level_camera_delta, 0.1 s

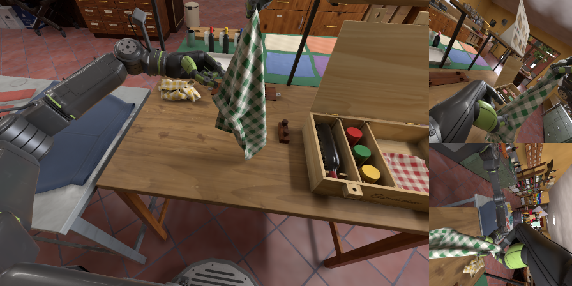R 66 102 387, -23 83 52, -92 -1 -39, 0, tips 13 40 124, 17 50 125, 7 45 63, -10 43 56, -22 42 51. L 9 256 416, 74 26 -62, -64 0 -77, 11, tips 15 -28 124, 15 -65 126, 6 -43 74, -10 -40 67, -21 -39 60. Base. Head 8 50. Camera 529, 0 77 64, 100 0 0

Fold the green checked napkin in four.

R500500500t505520492i504482492m500500501r500500500l500500500 L508502495500500500501t500500500i500500500m500500500r500500500l500501500 B500500500 E500500
